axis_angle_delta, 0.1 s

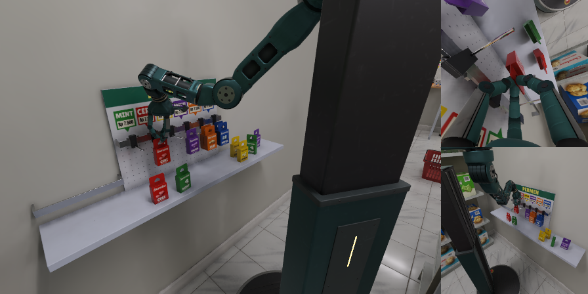R 351 454 228, 1 14 -99, -89 45 6, 1, tips 0 -7 153, 10 6 153, -7 4 153. Base. Camera -480 385 508, 90 -19 -38, -22 -98 -3

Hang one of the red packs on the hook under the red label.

position: 1.3 0.7 -0.3; rotation: 0.56 -0.83 0.00 3.0; gripper: 0.0; thumb: 0.0 0.5 -0.2; index: -0.7 -0.4 -0.3; middle: 0.5 -0.3 -0.3
base: 0.0 0.0 0.0
